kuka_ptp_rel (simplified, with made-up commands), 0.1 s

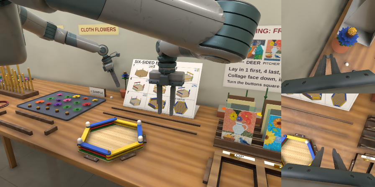R joints 69 40 -88 106 71 -83 38, 560 -198 122, 0 0 -100, 49 -87 0, 36. L joints 66 52 -89 75 83 -49 -8, 711 414 73, 29 -17 -94, -52 -86 0, 17. Torso joints 804. Base. Camera 50 -682 440, 59 74 -32, 78 -62 -1

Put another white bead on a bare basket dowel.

L: PTP_REL {A1 -0.09, A2 1.18, A3 -0.43, A4 4.57, A5 -2.75, A6 -0.09, A7 4.41}
L: GRIP(0.0)
